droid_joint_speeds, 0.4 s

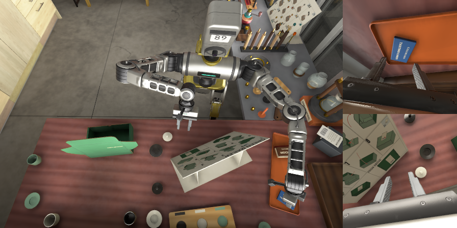R joints 123 34 -98 119 -83 84 -96, 403 -91 213, 38 0 -93, 1 -100 0, 40. L joints 98 36 -120 44 87 -69 -106, 626 466 62, 20 40 -89, -89 46 0, 64. Torso joints 303. Base. Camera 750 -72 1014, -45 -10 -89, -17 99 -3

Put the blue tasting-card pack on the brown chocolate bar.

[0.00, 0.00, 0.00, 0.00, 0.00, 0.00, 0.00, 0.63, -0.06, 0.00, 0.01, -0.01, -0.02, 0.05, 0.02, 0.42, 0.000, 0.000, 0.000, 0.000]
